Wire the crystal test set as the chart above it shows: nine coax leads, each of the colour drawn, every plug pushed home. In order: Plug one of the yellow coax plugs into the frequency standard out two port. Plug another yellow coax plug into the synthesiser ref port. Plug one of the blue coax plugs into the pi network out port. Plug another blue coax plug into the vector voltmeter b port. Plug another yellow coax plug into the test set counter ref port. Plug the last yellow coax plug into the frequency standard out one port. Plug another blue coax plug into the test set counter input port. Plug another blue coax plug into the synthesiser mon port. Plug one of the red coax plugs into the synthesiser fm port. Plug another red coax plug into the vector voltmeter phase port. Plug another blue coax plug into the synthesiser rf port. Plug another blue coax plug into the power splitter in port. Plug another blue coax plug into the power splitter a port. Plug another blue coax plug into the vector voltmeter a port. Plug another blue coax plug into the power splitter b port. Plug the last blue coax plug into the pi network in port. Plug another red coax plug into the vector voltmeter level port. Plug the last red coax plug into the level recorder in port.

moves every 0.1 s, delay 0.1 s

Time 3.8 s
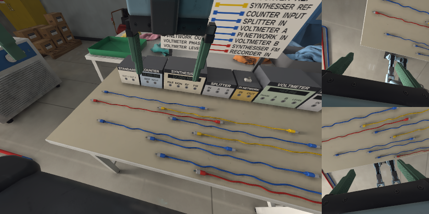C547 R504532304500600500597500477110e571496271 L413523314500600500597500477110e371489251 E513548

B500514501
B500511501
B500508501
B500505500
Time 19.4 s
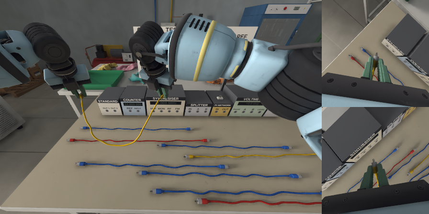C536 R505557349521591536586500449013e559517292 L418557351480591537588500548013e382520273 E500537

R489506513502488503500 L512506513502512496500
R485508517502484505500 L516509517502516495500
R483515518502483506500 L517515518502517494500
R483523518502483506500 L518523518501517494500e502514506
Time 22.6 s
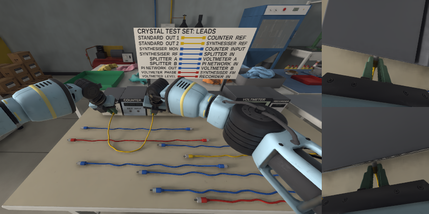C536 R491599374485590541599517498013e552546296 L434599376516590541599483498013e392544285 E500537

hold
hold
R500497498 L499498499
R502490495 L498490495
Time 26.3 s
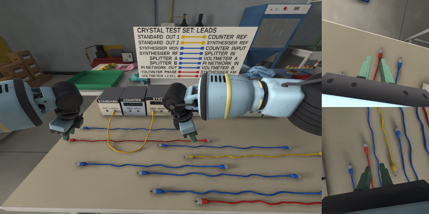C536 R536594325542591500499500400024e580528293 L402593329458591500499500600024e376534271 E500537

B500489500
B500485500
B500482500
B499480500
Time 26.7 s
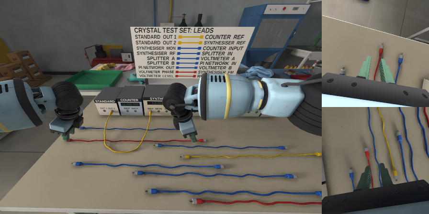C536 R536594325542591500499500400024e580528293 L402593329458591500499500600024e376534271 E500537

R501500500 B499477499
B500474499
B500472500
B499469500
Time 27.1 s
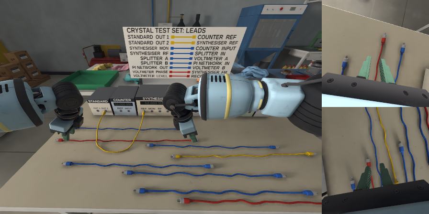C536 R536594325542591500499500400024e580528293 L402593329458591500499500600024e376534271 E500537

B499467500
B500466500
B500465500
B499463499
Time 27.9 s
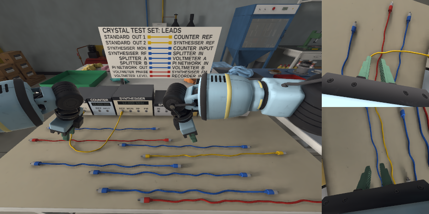C536 R536594325542591500499500400024e580528293 L402593329458591500499500600024e376534271 E500537

B499461499
B499462499
B499463500
B500463500
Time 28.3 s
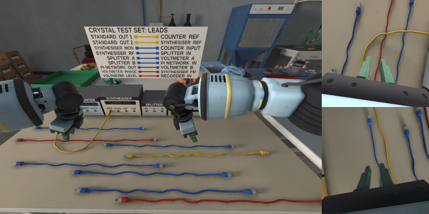C536 R536594325542591500499500400024e580528293 L402593329458591500499500600024e376534271 E500537

B500464500
B499466500
B499469500
B499471499
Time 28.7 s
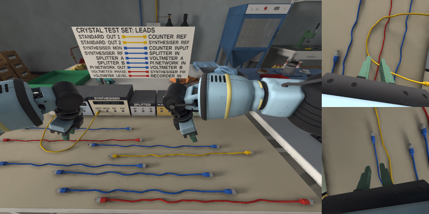C536 R536594325542591500499500400024e580528292 L402593329458591500499500600024e376534271 E500537

B500473499
B500475500
B500477500
B500480500
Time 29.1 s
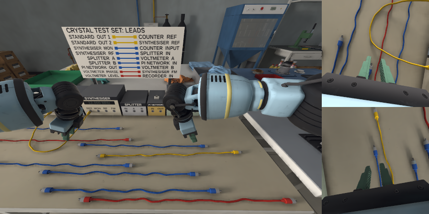C536 R536594325542591500499500400024e580528293 L402593329458591500499500600024e376534271 E500537

B500484500
B499487500
B499490500
B500493500
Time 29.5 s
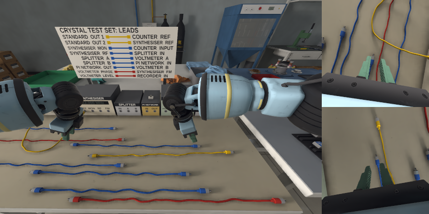C536 R536594325542591500499500400024e580528292 L402593329458591500499500600024e376534271 E500537

B500496500
hold
hold
hold
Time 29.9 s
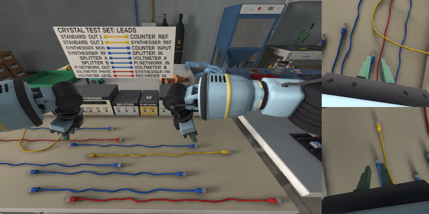C536 R536594325542591500499500400024e580528293 L402593329458591500499500600024e376534271 E500537

hold
hold
R502510498500501500500 L499510498500500500497
R505520497500502500500 L497520496
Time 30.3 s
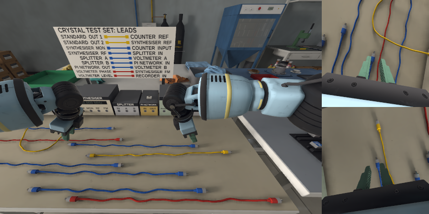C536 R536594325542591500499500400024e580528293 L402593329458591500499500600022e376534271 E500537

R505525497500502500500 L497524496500499500500
R504523498500502500500 L498523497
R502521498 L499521498
R500518500 L500518499
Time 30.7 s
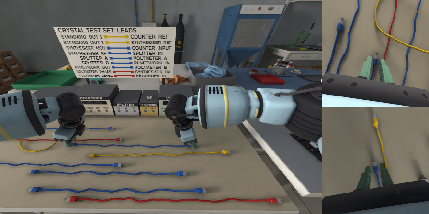C536 R538604324542591498496500400024e581533293 L401604327458591499498500600021e375538271 E500537

R499510500 L501511500
R500503500
R500503500
R500503500500500500476 L501502501499500499479
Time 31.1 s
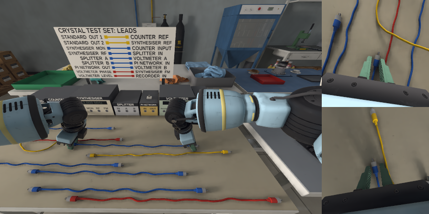C536 R538607324542591498496500400024e581536294 L401607328457590500498499600021e375540271 E500537

hold
hold
L500502500500500500500
R500498502500499500500 L500497500500501500500
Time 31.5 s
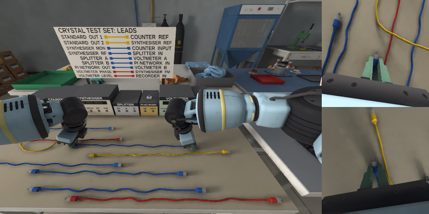C536 R538607324542591498496500400013e581536294 L401607328458591499498500600013e376541272 E500537

R500488502500497500500 L501487500500503500500e497491496
R499471501501496500500 L501471500500504500500e497485496
R498456499501494500500e505475495 L502458499500506500500e496481494
R499450500500491500500e503470494 L505451501500508500500
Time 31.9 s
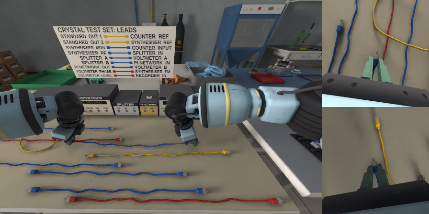C536 R537599324542591500501500400013e581532293 L401598327458591501503500600013e375536270 E500537

R500448504500489500500e503464491 L512449505500511500500
R503457508499487500500e502466490 L521458507499514500500
R506465512499484500500e505473490 L531465511500516500500
R508473515500482500500e510485492 L539473514500518501500
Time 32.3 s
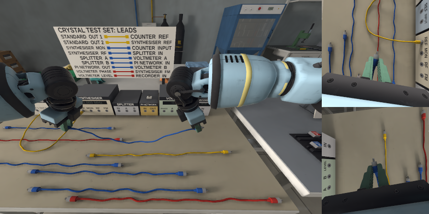C536 R538579326541591508519500402013e583518289 L408579330459591509522500598013e376529270 E500537

R509479517501482500500 L543480515500518501500
R509483517500482500500 L544484516500518500500
R509486517500482499500 L544486516500518499500
R509487517500482499500 L545487516500518499500
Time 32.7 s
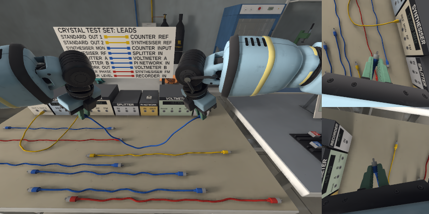C536 R542570333537591519545500411013e587513286 L427570336463591520547500588013e386523277 E500537

R510487517500482500500 L545488516500518500500e527490515
R510487518501482501500 L545488516500519500500e528490514
R510487518501482500500 L545487516501519500500e529491513
R509487517500482500500 L545487516501518500500
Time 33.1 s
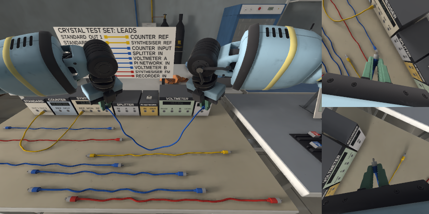C536 R546564341531591529568500426013e593512284 L447564343470591529570500571013e398520284 E500537

R509488517500482500500 L544487515500518500500
R508489515500485500500 L538489513500516500500
R506492511500489500500 L529492510500512500500
R503495506500493500500 L517495507500507499500
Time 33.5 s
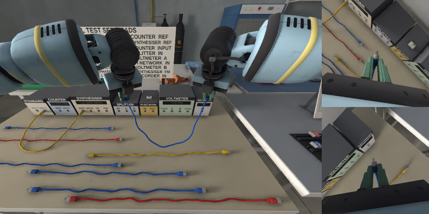C536 R550559348523591535583500445013e597512282 L464559349478591536586501552013e410517289 E500537

R501498503 L507498503
R500499501500499500500
hold
hold
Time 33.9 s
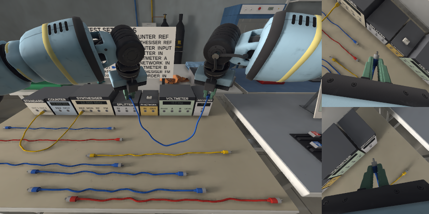C536 R551558349521591536586500449013e598513281 L468558350480591537588500548013e414517290 E500537

R495502503501497501500 L504502503501504499500
R490504507502493503500 L510503507502508498500
R483506512502488504500 L516505512502511496500e503503502
R479508515502485506500 L522508516502515494500
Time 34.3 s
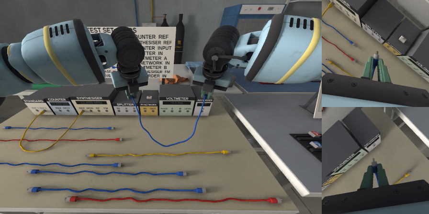C536 R548559351516591539589503455013e599514282 L471559352485590540591497541013e414518290 E500537

R477514517502483507500 L524514517502517493500
R476520518503483508500 L524520517502517492500
R477532517502484507500 L523530517502516492500
R479542515501485507500 L522540515501515493500
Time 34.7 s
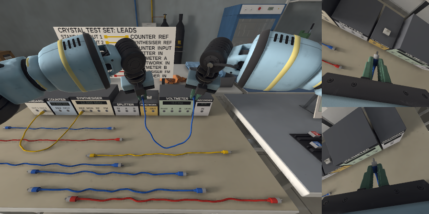C536 R537566359496590544597514479013e598520284 L481566360505590544597486517013e415524292 E500537

R483548512501487506500 L518547511501513494500e501529505
R487549508501490504500 L514548508501510495500e500527503
R491543505501494503500 L509542505500506497500e503525503
R493534503500497502500 L507535503500503499500e505518502
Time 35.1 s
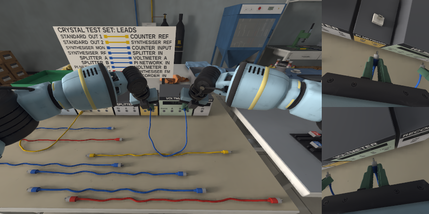C536 R531587363482589543598521497013e597533288 L488586364520589542598478500013e416536294 E500537

R495528502 L505528502
R495523501500499500500 L504522502
R497514501 L502513501500500499500
hold
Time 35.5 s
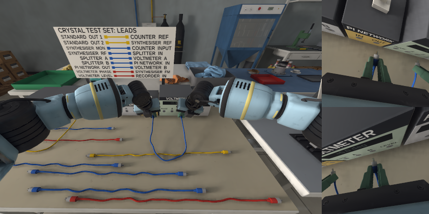C536 R528599364480588542597522499013e595540289 L490598366521588542598478499013e418543295 E500537

hold
hold
R501500503 L499500504
R501500507 L497500509
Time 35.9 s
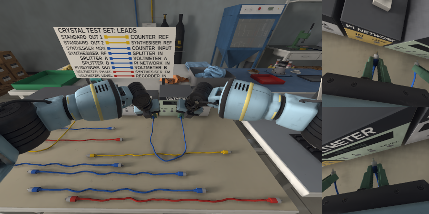C536 R528599365480588542597522499013e595540289 L490598366521588542597477498013e418544295 E500537

R501500509500501500500 L497500511
R500500509 L497500510
R501501509 L498501509
R500501509 L499501510
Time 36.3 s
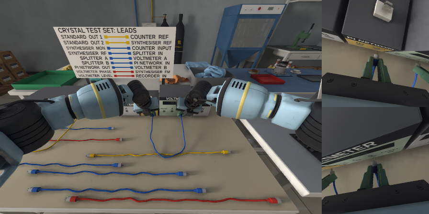C536 R529599368481588542597522498013e592541290 L489598370521588542597477499013e420545296 E500537

R500501509 L501501510
R500501510 L501500510
R500502513 L501501513501500500500
R500502515 L501502515
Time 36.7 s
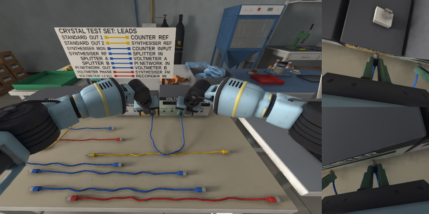C536 R529599372481589541598522498013e590542292 L489599373521589541598478499013e423546297 E500537

R500503515 L501502513
hold
hold
L501502513
L501502515
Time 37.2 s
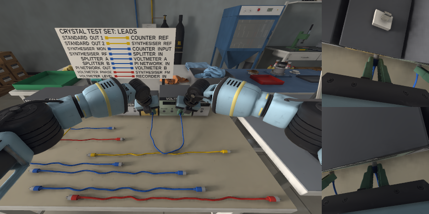C536 R529599373481589541598522498013e588543293 L489599375520589540598478499013e425547298 E500537

hold
hold
L501501510
L501501506
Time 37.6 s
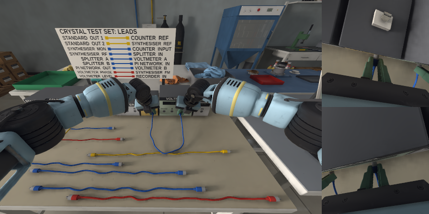C536 R529599373481589541598522498013e588543293 L489599375520590539598479499013e426547298 E500537

L501500501
L501499498
L501499497
hold
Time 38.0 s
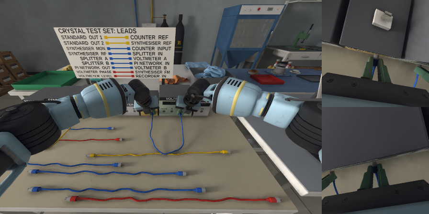C536 R529599372481589540598522498013e588542292 L488599374520588542598478499013e423547297 E500537

hold
R501501506 L501499499
R501500502503501500511 L501499500499501500511
R500499500
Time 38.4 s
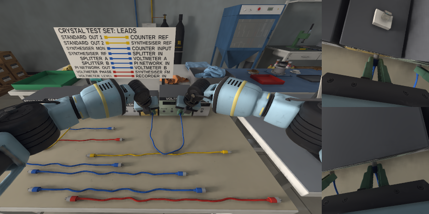C536 R529599372481589541597522498013e589542292 L489599374521588543597478499013e423547296 E500537

hold
R500500500 L500500500
R501498499 L500499500
R503491495 L498491496e494491499
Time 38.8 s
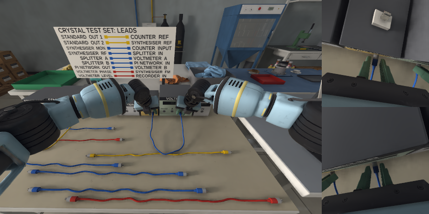C536 R529599372481589542598522498024e590542291 L489599373521588542597478498024e423546296 E500537

R505481491 L494482490500499500500
R510477485500505499500 L487477483500494501500
R513478480500510497500 L481479478500489503500
R516483477500514496500 L476484476499485504500
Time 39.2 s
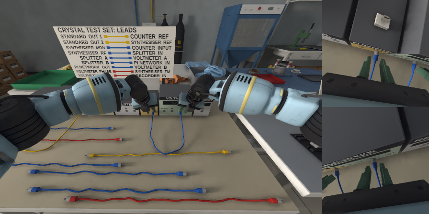C536 R531592368483589543598521495024e594537289 L486592369519588543598478502024e418541295 E500537

R518488477499517496500 L474488475499482504500
R518492478499518496500 L474492475499481504500e485486494
R516495479499518496500e505487495 L475495476498481504500e488486494
R515498480498518497500e504490496 L476498477498481503500
